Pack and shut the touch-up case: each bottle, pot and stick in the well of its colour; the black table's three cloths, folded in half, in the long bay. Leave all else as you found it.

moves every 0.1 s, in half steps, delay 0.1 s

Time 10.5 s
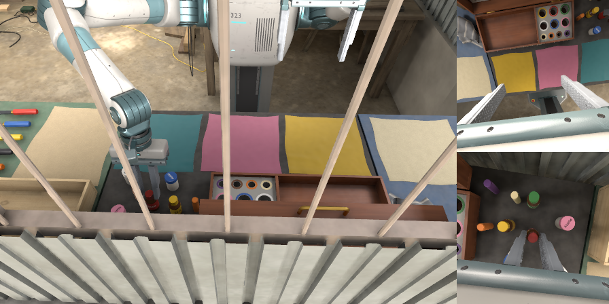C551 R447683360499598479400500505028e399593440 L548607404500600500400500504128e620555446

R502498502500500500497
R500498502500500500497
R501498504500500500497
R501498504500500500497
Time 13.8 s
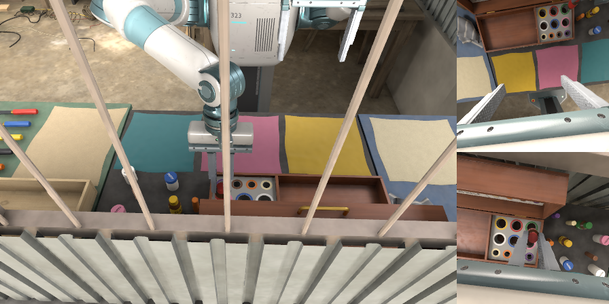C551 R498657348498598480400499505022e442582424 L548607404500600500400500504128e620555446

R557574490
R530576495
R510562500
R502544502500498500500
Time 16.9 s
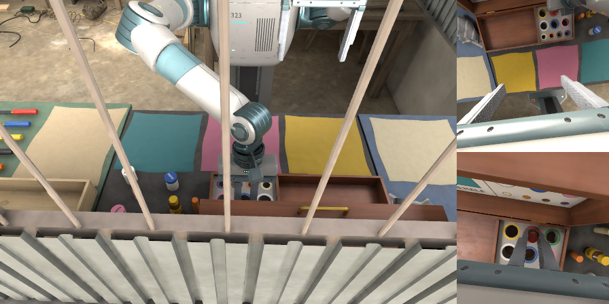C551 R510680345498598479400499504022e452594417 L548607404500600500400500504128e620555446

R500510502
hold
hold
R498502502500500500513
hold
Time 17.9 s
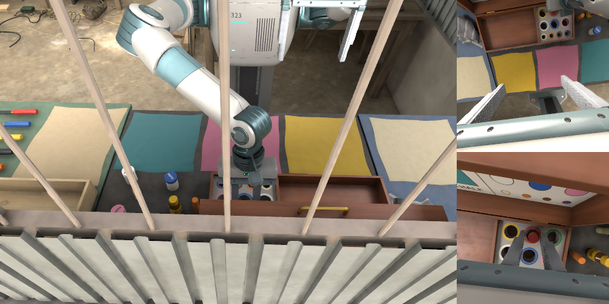C551 R510682345498598480400499504035e452595417 L548607404500600500400500504128e620555446

R498488502
R498474502
R496450503
R487434504500500498503e494468511
R457436512
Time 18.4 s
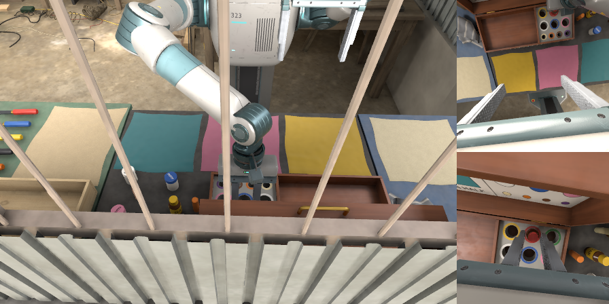C551 R510679345498598479400499504035e452594417 L548607404500600500400500504128e620555446

R422448520500500498503
R391470526
R375484529
R370494532500502500500
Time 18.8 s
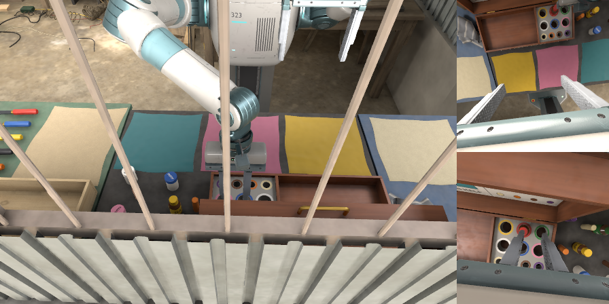C551 R501670347499598479400500504039e443588421 L548607404500600500400500504128e620554446

R368498532500502500504e391494540
R368498532e394496544
R370502532e398500545
R383518530
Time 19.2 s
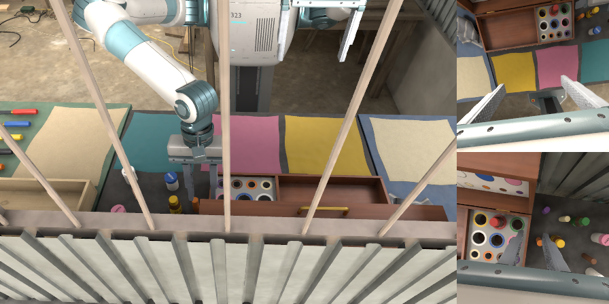C551 R481670351499598479400500505043e426586428 L548607404500600500400500504128e620555446

R403540526
R436560518
R465566510
R489556504
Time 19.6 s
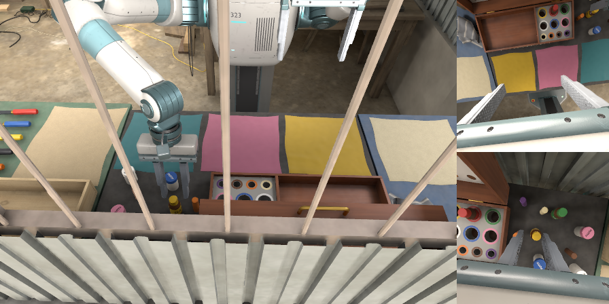C551 R465675355499598479400500505043e412588433 L548606404500600500400500504128e620554446

R496542503
hold
R500512502
hold
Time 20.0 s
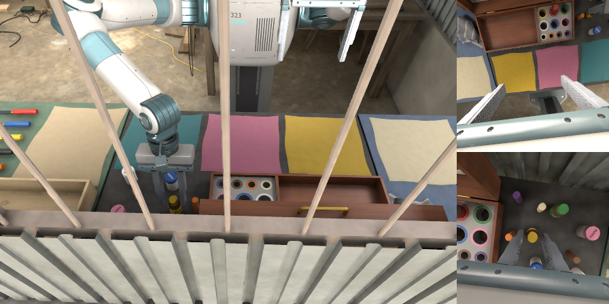C551 R463683355499598479400500505043e411592432 L548607404500600500400500504128e620554446

hold
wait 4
R502498502
hold
hold
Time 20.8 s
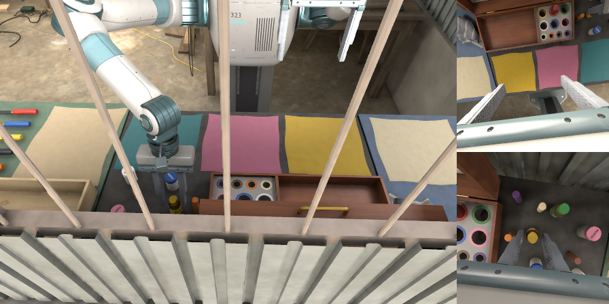C551 R463683355499598479400500505043e411592432 L548607404500600500400500504128e620554446

R500496502500500500497
hold
R500496502500500500497
hold
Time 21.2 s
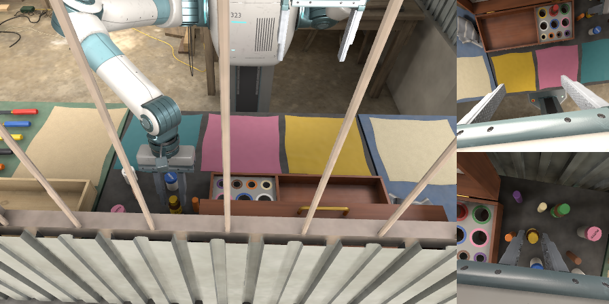C551 R463683355499598479400500505040e411592432 L548607404500600500400500504128e620554446

R500498502500500500497
hold
R500498502500500500497
hold
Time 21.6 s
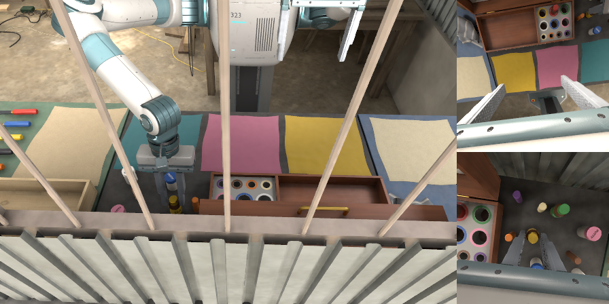C551 R463683355499598479400500505035e411592432 L548607404500600500400500504128e620554446

R500498502498500500497
hold
R500498502500500500497
R501498504500500500500
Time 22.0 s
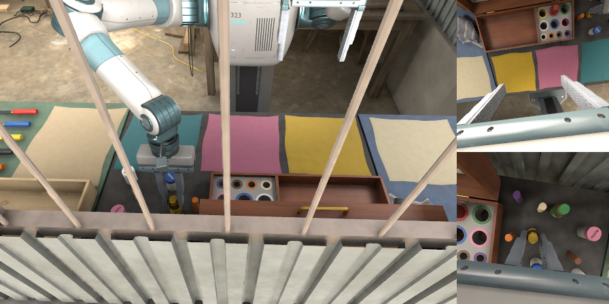C551 R463683355499598479400500505029e411592432 L548607404500600500400500504128e620554446

R501498504500500500497
hold
R500498502500500500497
hold
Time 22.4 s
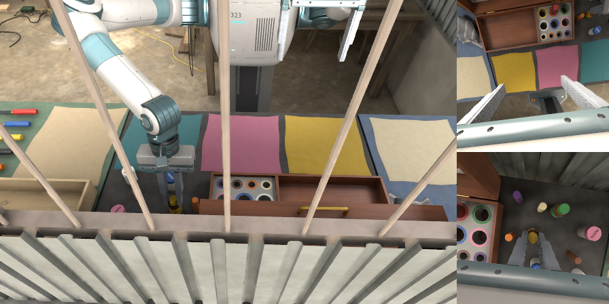C551 R463683355499598479400500505023e411592432 L548607404500600500400500504128e620554446

R500498502500500500497
R500498502500500500497
hold
R500498502500500500497
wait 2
R500486502
R500472502e507486503
R502444502
R502418502
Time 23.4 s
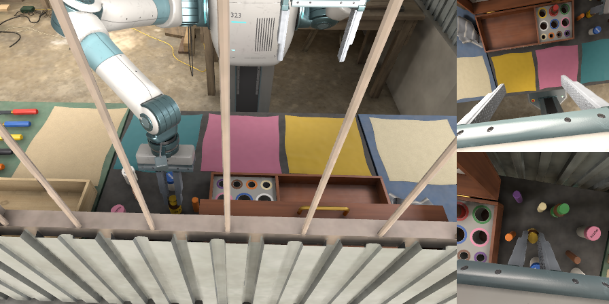C551 R463682355499598479400500505022e411592432 L548607404500600500400500504128e620554446

R504392501
R512378500
R542388496e541454501
R577412490e570460483
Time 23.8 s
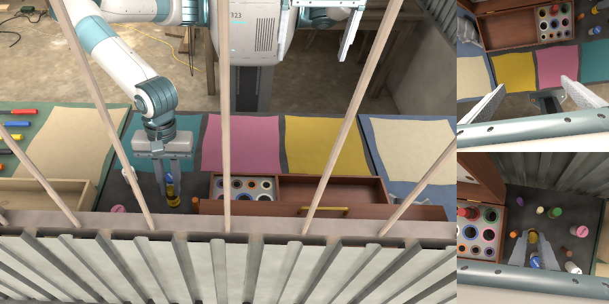C551 R464668355499598479400500505022e412586435 L548606404500600500400500504128e620554446

R611444484e594474467
R630470478e610488455
R638488477e617500452
R640496476e622506453
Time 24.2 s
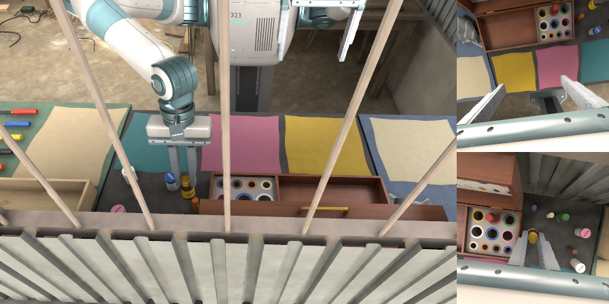C551 R477657353499598479400500505022e423580432 L548607404500600500400500504128e620554446

R642496478
R642498478
R642498478
R640502478
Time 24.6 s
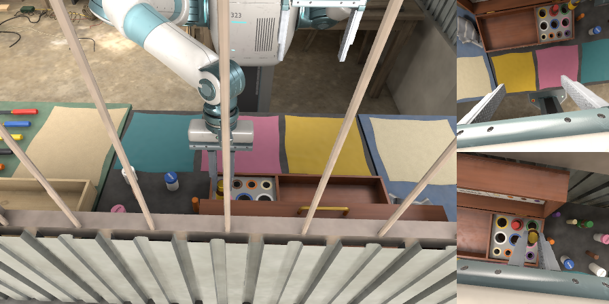C551 R499657349499598480400500505022e442581425 L548606404500600500400500504128e620554446

R627524481
R609550484
R573572489e571550477
R540580495e539546481
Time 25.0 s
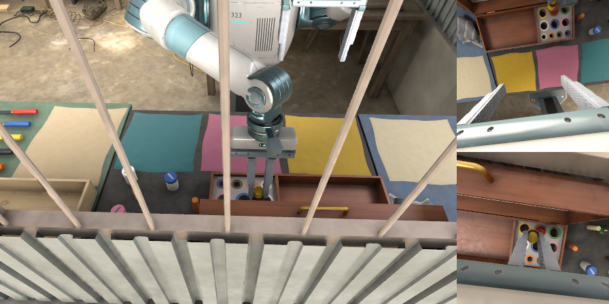C551 R519660345499598480400500505022e460586420 L548607404500600500400500504128e620554446

R514570497e516536487
R502552502
R498530502
hold
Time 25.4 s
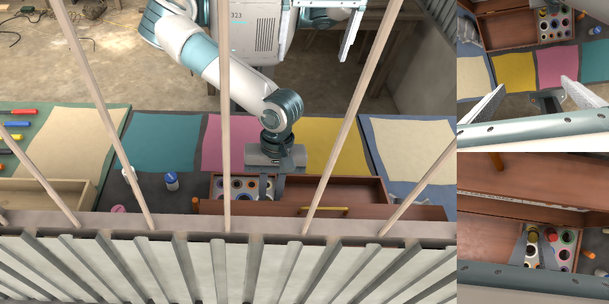C551 R524671344499598479400500505022e465591418 L548607404500600500400500504128e620554446

hold
hold
hold
hold
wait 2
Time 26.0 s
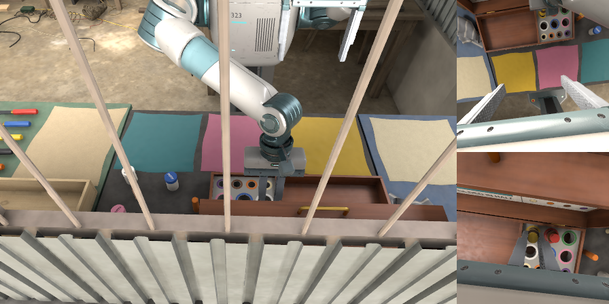C551 R524673344499598479400500505022e465592417 L548607404500600500400500504128e620554446

R496498503
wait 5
R496500503
R496502503
R496506503
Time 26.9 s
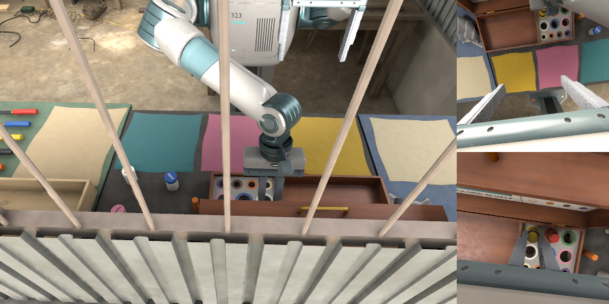C551 R524673344499598479400500505022e465592417 L548607404500600500400500504128e620555446

R496510503
R498510502
R498512502
R498510502
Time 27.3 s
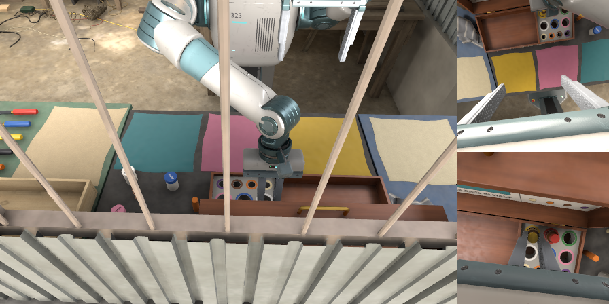C551 R524675344499598479400500505022e464593417 L548607404500600500400500504128e620555446

R498512502
R498512502
R498512502
R498512502
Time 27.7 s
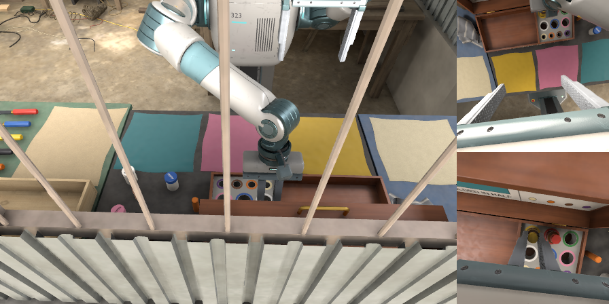C551 R524677344499598479400500505022e464594417 L548607404500600500400500504128e620555446

R498512502
R498512502
R498510502
R498510502
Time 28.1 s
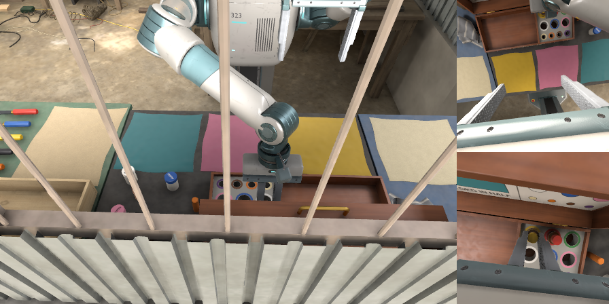C551 R524679344499598479400500505022e464595416 L548607404500600500400500504128e620555446

R498510502
R498512502
hold
R498506502
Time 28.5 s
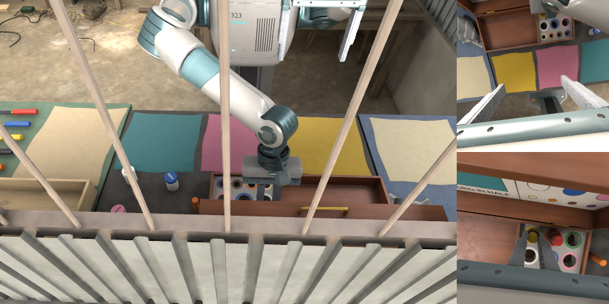C551 R524681344499598479400500505022e464596416 L548607404500600500400500504128e620555446

hold
hold
R498502502500500500513
hold
hold
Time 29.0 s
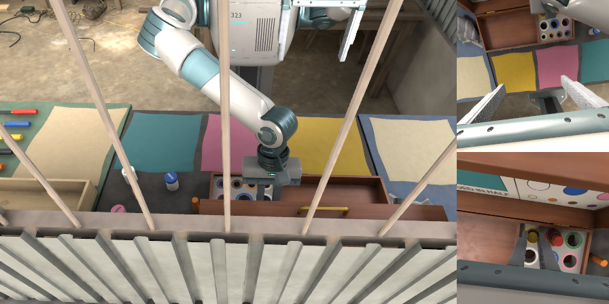C551 R524682344499598479400500505031e464596416 L548607404500600500400500504128e620555446

hold
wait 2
R500486502
R498470502
R494444503
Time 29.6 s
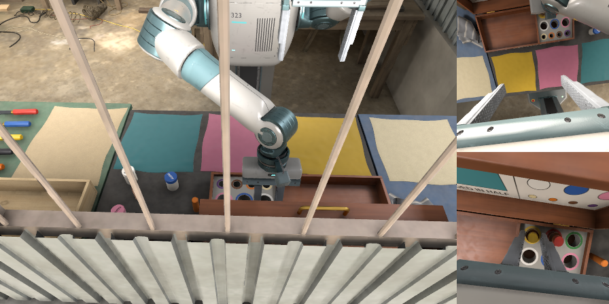C551 R524682344499598479400500505035e464596416 L548607404500600500400500504128e620555446

R484424503500500500503
R448430503
R409450504e428468515
R377472506e400474518
